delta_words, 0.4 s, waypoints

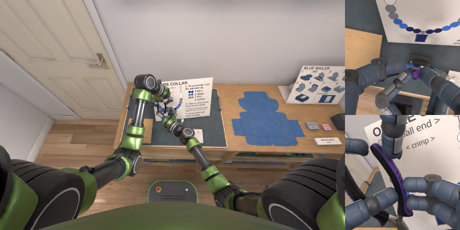R -43 744 475, -23 27 93, 94 29 15, 5, tips 0 -13 129, 12 9 130, -12 10 130. L -63 689 480, -6 98 18, 100 4 8, 32, tips 0 28 145, 12 -5 139, -12 -37 147. Base. Camera 1769, 0 87 50, 100 0 0

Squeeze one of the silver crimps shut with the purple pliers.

R right 2 down 1 tipaway 0 close 5t500507496i500497498m500496498 L left 1 down 1 tipaway 0 open 26t500514500i500473505m500487499 B500500500
